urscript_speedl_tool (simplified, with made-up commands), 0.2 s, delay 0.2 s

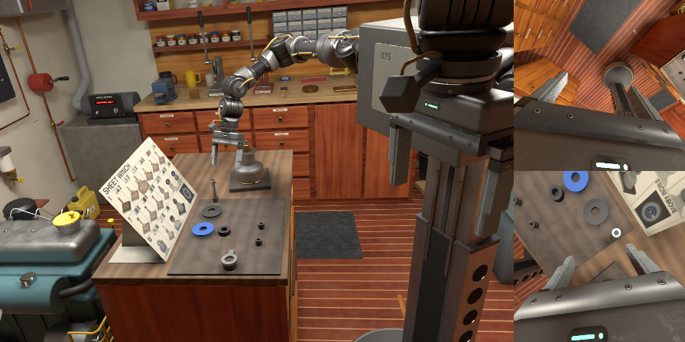R -170 612 1313, -18 93 -33, -88 0 47, 93. L 178 228 364, 0 100 0, -39 0 92, 110. Base. Camera 771, -4 44 89, 100 9 0

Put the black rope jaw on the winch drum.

right: speedl(in_tool([0.137, 0.001, 0.178, -0.03, -0.03, 0.00]), a=5)
right: rq_move(40)
left: speedl(in_tool([0.000, 0.000, 0.000, 0.00, 0.00, 0.00]), a=5)
left: rq_move(0)
set_base([0.000, 0.000, 0.00])
